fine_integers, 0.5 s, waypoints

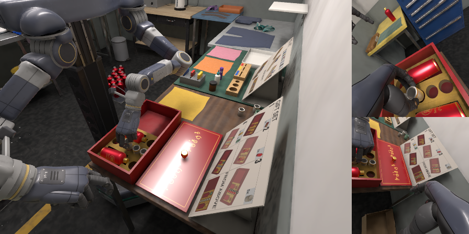R 425 -479 203, 0 0 -100, 65 76 0, 96, tips 15 -12 123, 23 106 124, 6 106 125, -10 40 66, -21 39 60. L 315 -212 71, 0 -1 -100, -17 99 -1, 22, tips 16 -28 124, 24 -65 125, 7 -65 125, -10 -42 56, -22 -41 51. Base. Camera 715 -550 631, -35 66 -66, 88 47 0
42535,-47871,20251,10780,29477,64,9600,1506,-1228,12299,2326,10554,12429,614,10631,12533,-974,4001,6625,-2098,3945,5952,31470,-21161,7103,-2654,31265,-218,2189,1557,-2808,12408,2414,-6461,12531,675,-6534,12491,-1042,-4201,5606,-2197,-4117,5105,0,0,0

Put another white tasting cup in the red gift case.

42526,-47890,20247,10779,29474,61,9600,1492,-1200,12307,2312,10563,12425,619,10632,12533,-981,4031,6655,-2077,3953,5958,31479,-21195,5755,-2658,31264,-200,689,1678,-4292,11991,2265,-5755,12332,639,-5753,12216,-1064,-4223,5592,-2123,-4035,5172,-21,8,-1
